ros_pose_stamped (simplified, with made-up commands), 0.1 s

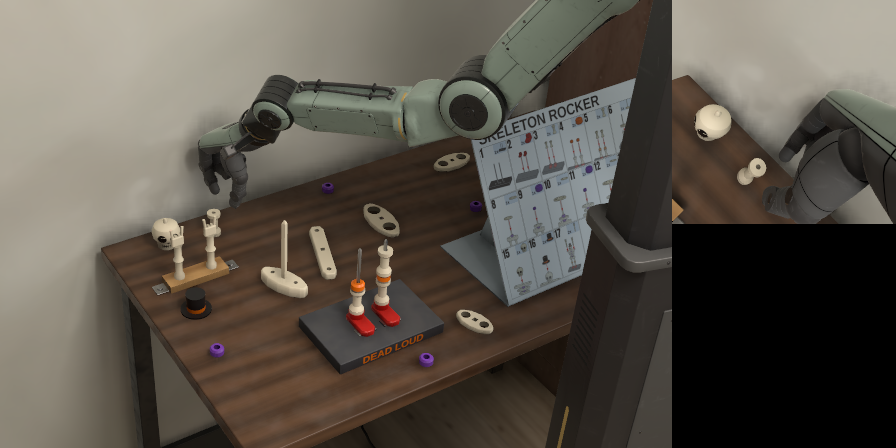R 537 473 88, 0 0 -100, 89 46 0, 20, tips 20 29 148, 20 84 150, 8 52 90, -13 48 80. Base. Camera -1049 776 1216, 76 -25 -60, -28 -96 3
pose: {position: {x: 0.5373, y: 0.4729, z: 0.0885}, orientation: {x: 0.519, y: 0.855, z: -0.002, w: 0.001}}
gripper: {position: 0.0197}
thumb: {thumb_x: 0.0198, thumb_y: 0.0291, thumb_z: 0.1483}
index: {index_x: 0.0198, index_y: 0.0836, index_z: 0.1502}
middle: {middle_x: 0.0080, middle_y: 0.0521, middle_z: 0.0897}
ring: {ring_x: -0.0134, ring_y: 0.0483, ring_z: 0.0799}
base: {forward: 0.0000, left: 0.0000, turn_left: 0.000}

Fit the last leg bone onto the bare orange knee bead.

pose: {position: {x: 0.5375, y: 0.4847, z: 0.0783}, orientation: {x: 0.519, y: 0.855, z: -0.001, w: 0.001}}
thumb: {thumb_x: 0.0199, thumb_y: 0.0292, thumb_z: 0.1482}
index: {index_x: 0.0195, index_y: 0.0839, index_z: 0.1502}
middle: {middle_x: 0.0071, middle_y: 0.0522, middle_z: 0.0896}
ring: {ring_x: -0.0134, ring_y: 0.0483, ring_z: 0.0804}
base: {forward: 0.0001, left: 0.0000, turn_left: 0.000}
